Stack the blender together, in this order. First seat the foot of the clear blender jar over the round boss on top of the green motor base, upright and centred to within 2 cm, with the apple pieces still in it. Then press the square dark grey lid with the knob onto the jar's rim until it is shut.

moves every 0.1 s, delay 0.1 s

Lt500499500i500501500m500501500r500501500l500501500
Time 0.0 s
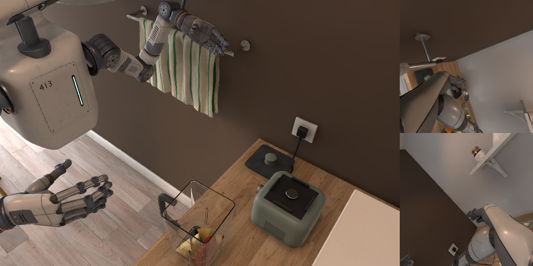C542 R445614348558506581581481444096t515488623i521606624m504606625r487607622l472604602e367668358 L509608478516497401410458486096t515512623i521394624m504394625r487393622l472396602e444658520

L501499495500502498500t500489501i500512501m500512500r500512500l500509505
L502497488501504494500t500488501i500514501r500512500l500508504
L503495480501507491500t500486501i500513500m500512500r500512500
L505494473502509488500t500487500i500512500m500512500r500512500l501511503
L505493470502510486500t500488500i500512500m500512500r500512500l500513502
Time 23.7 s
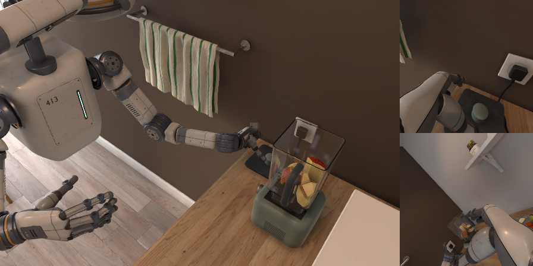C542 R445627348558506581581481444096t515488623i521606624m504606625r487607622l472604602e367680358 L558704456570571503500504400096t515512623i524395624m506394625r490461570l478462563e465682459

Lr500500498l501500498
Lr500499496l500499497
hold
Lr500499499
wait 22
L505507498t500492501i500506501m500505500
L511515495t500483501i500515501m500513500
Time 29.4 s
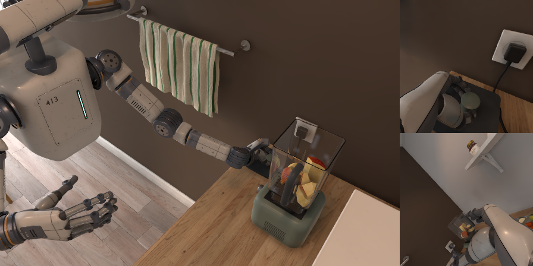C542 R445627348558506581581481444096t515488623i521606624m504606625r487607622l472604602e367680358 L568719454570571503500504400034t515477624i524426625m506429625r490458557l478458552e474672453

L497490501
L492479503
L482475507
L474475510t501492499i500505500m500503499
L471475511t501491499i500506500r500499499l500500499e478520518
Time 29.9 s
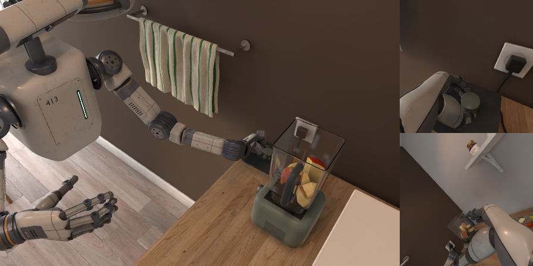C542 R445627348558506581581481444096t515488623i521606624m504606625r487607622l472604602e367680358 L561709456570572503500504400034t515476624i524426625m506429625r490458557l478458552e466680458

L470474511t501490498i500507499m500504499e480516518
L474478509i499506499
L481484506t502492498i499505499m500503499
L490491503t502493499m500502499
L497496501t502494499i500504499
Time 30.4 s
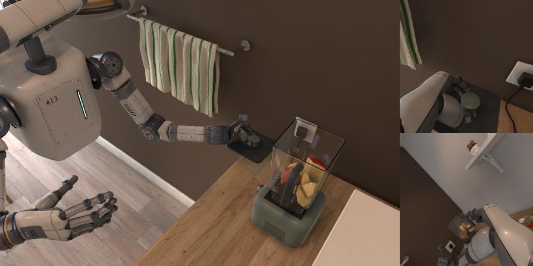C542 R445627348558506581581481444096t515488623i521606624m504606625r487607622l472604602e367680359 L549699460570572503500504400033t515476624i524427626m506430625r490457556l478458551e459686465

Lt501493499
Lt501491498i500506499m500503499
L501499500t501489498i499506499
L502490499500503500500t501490498
L504477498500507500500
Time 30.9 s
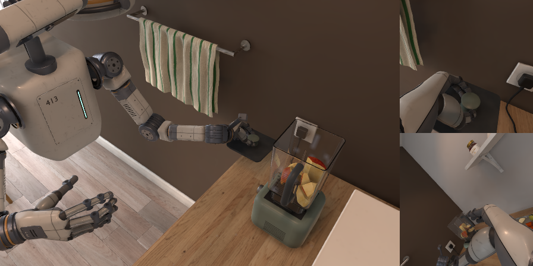C542 R445627348558506581581481444096t515488623i521606624m504606625r487607622l472604602e367680359 L549697460570572502498504400032t515476624i524427625m506430624r490457556l478458551e459686465

L507464497500511499500
L509455496500515499500
L510449496500516500500e518490509
L510448495500517500500e522486507
L510449495500517500500e523483504
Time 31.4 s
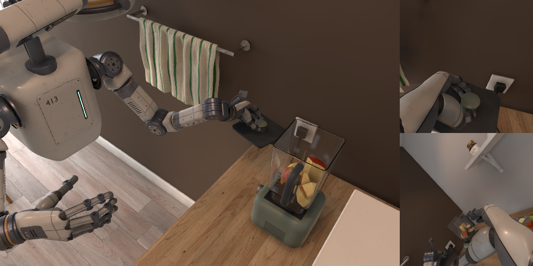C542 R445627348558506581581481444096t515488623i521606624m504606625r487607622l472604602e367680358 L554673457568571483472504404032t515475624i524427625m506430624r490457556l478458551e467681468

L510449495500516499500t501492499m500503500e524480503
L510449495499516499500
L510449495499517500500t501493499
L510449495500517500500t501495499i500504500m500502500
L511449495500517499500t501497499i500503500m500501500r500500501l501501501
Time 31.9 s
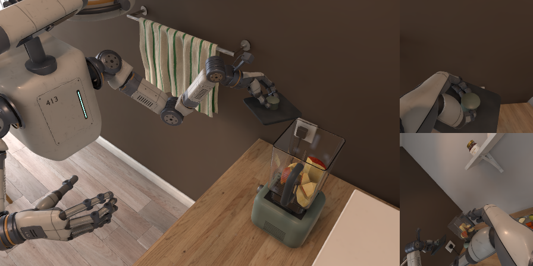C542 R445627348558506581581481444096t515488623i521606624m504606625r487607622l472604602e367680358 L560645453559571462443503418032t514476624i524428625m506430625r490457556l478458551e481667468

L511450492500517499500t501498500i500502500m500500499r500501502l501501502
L512454487500517499500t501498500r500501503l501501503
L513460481500518499500t501499500m500499500r500501504l500501503
L513467476499519499500m500500501l500501503
L513477470499518500500r500501503l500501503
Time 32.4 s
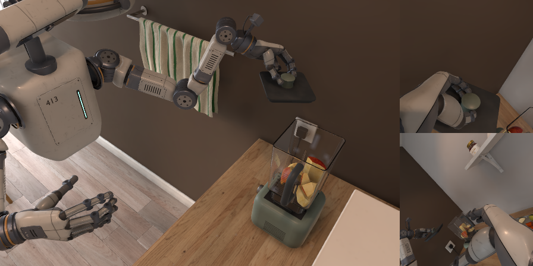C542 R445627348558506581581481444096t515488623i521606624m504606625r487607622l472604602e367680358 L566621444543571444419503441034t515477625i524428626m506429625r490458560l478460555e491647464

L514483463499518499500
L515492457500518499500t501499500r500501502
L515500453500518499500i500501500r500500502l501500501
L515505450499517499500
L515508449499516499500r500500501
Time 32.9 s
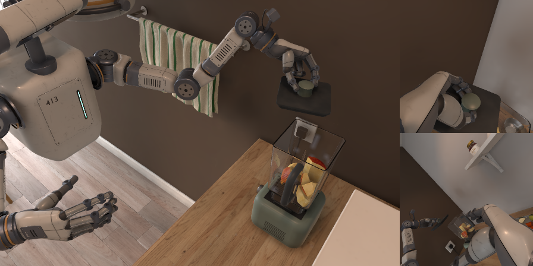C542 R445627348558506581581481444096t515488623i521606624m504606625r487607622l472604602e367680358 L573617420522570432404503472034t515478625i524427626m506430625r490459564l479461557e493634457

L512508455499513500500l500500501
L510506463500511500500
L509506468500510499500r500500501
L505509474499508499500m500499500
L500512481499505500500
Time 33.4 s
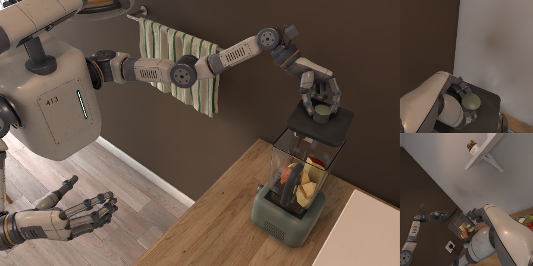C542 R445627348558506581581481444096t515488623i521606624m504606625r487607622l472604602e367680358 L577621401507570429400503494034t515478625i524427626m506429626r490459565l479461558e491619452

L499510489500502500500
hold
hold
hold
L500501500
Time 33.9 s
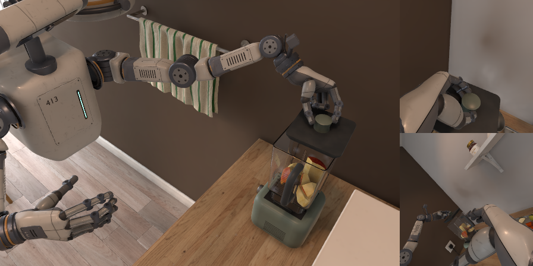C542 R445627348558506581581481444096t515488623i521606624m504606625r487607622l472604602e367680358 L577624398505570429400503496035t515478625i524427626m506429626r490459565l479461558e491620451

hold
L496503500
L492507499500500501500
L490511499500500502500
L490512499500500502500
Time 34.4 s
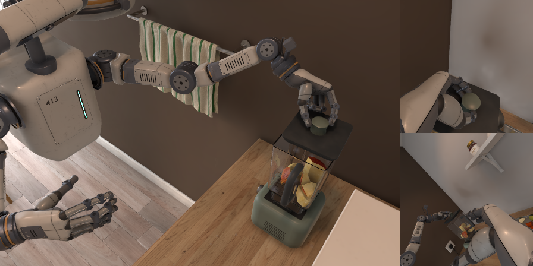C542 R445627348558506581581481444096t515488623i521606624m504606625r487607622l472604602e367680358 L574627398504570429400502495035t515478625i524427626m506429626r490459565l479461558e491628450

L493511499
L497509499
L499509500
L500509500
L500509500
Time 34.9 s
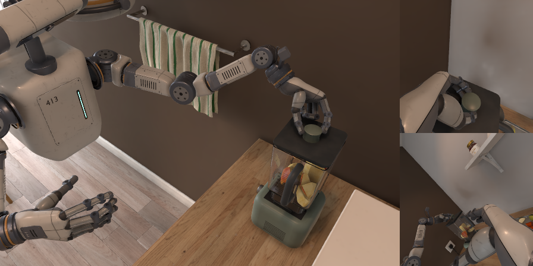C542 R445627348558506581581481444096t515488623i521606624m504606625r487607622l472604602e367680358 L572632398504570429400501496037t514479625i524426626m506428626r490459565l479461558e490635450

L500510500t501496499i499503499m500501499
L500511500r500500499
L500514500t500494499m500502500l500500499
L501518500t500489498i499505499m499504500r500500497l500500498
L501522500t500487497i499507499m499505499l501500497
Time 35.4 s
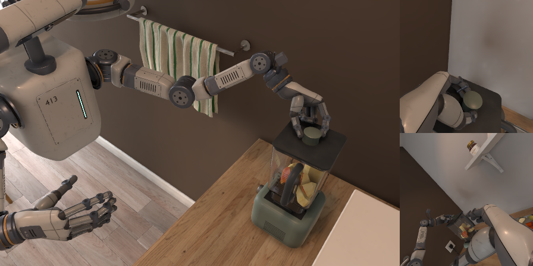C542 R444627348558506581581481444096t515488623i521606624m504606625r487607622l472604602e367680359 L572635398506569427400503495035t516478624i524426625m508429624r490459563l478461557e490639450

L501523499t500487497r500500497
Li499508499r500500497l501499498
Ll500499498
Lt499489498r500500497l500500498
Ll500500498
L502516499
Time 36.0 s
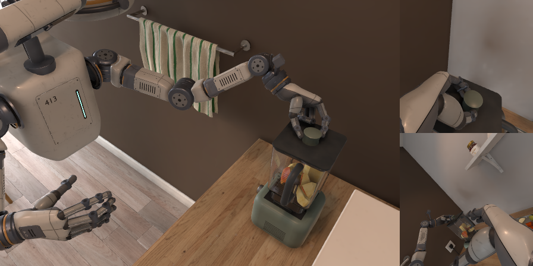C542 R444627348558506581581481444096t515488623i521606624m504606625r487607622l472604602e367680359 L572635398507568427400505495034t517477624i524427626m509428624r490460558l479460553e490640450

L502509499503501505500r499499498l500499498
L501503499
L501497499
L500496499r500498499l500499500
Lt502489498i500506499m499502500
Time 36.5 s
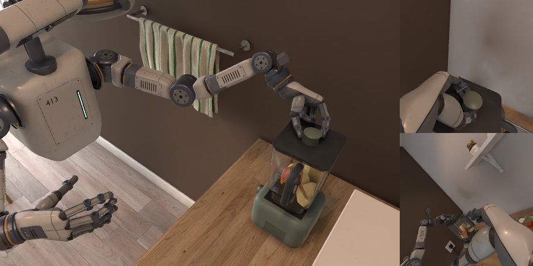C542 R445627348558506581581481444096t515488623i521606624m504606625r487607622l472604602e367680358 L572635398503570429400501496033t514477624i523427626m507431624r490458556l478459551e490636450

L500497500t503490498m500500501
Lt503491498i500505499
Lt502493498
Lt503494499i500505499r500500501l501500501
L499499500t502496500i500503500l500500501
L499500500t500499500i500501500r500500499l499500500
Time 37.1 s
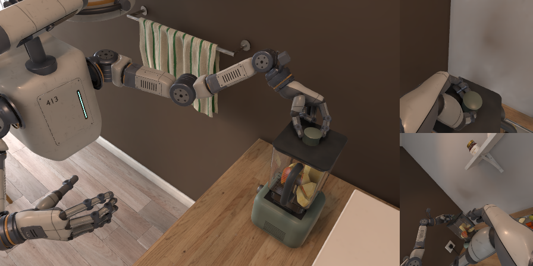C542 R445627348558507581581481444096t515488623i521606624m504606625r487607622l472604602e367680358 L572634398503570429400501496034t514478624i523427626m507431625r490457557l478458552e490636450

L499502500t500501500i500498500m500498500r500500499l500500499
Lt500504500i500496500m500496500
L500499501t500508500i500493500m500491500r500501501l501500501
L500495505t501517500i500484499m500479500r500503503l500500503
L500492510t501514500i500488499m500483500r500502506l500501504
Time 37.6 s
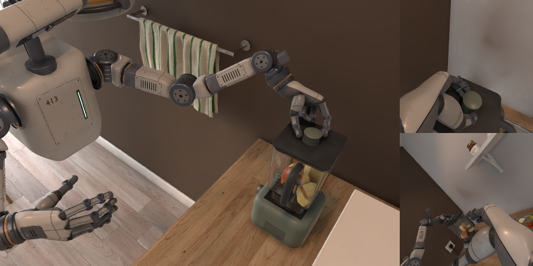C542 R445627348558506581581481444096t515488623i521606624m504606625r487607622l472604602e367680358 L572633398503570429400501496054t514487625i523417626m507419625r490459557l478458552e491635450

L499490515499500500500m500491500l501502506
L499487521497500500500i500499500r500500503
L498485528495500500500r500500502l501501503
L498482534494500500500r500500502
L498481536494500500500r500500502l500500501
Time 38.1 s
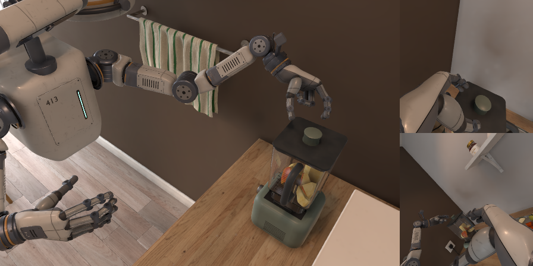C542 R445627348558506581581481444096t515488623i521606624m504606625r487607622l472604602e367680358 L571625411503565424400501496071t515496624i523410625m507410625r490460563l479461558e492636456

L498483533494500500500r500500502
L499487525496500500500r500500502
L500492516497500500500
L500496507
hold
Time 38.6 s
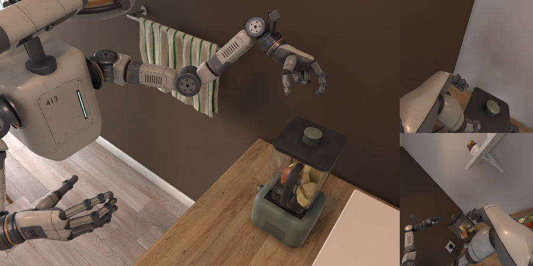C542 R445627348558506581581481444096t515488623i521606624m504606625r487607622l472604602e367680358 L571619423503559419400500496071t515496624i523410625m507410625r490460566l478460559e493635462

hold
hold
hold
hold
hold
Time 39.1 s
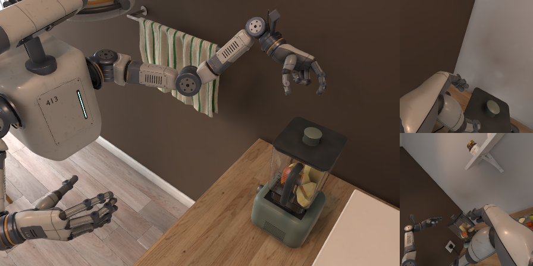C542 R445627348558506581581481444096t515488623i521606624m504606625r487607622l472604602e367680358 L571619423503559419400500496071t515496624i523410625m507410625r490460566l478460559e493635462

hold
hold
hold
hold
hold
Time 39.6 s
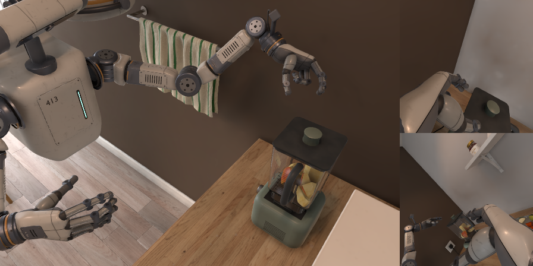C542 R445627348558506581581481444096t515488623i521606624m504606625r487607622l472604602e367680358 L571619423504559420400500496071t515496624i523410625m507410625r490460566l478460559e493635462

done
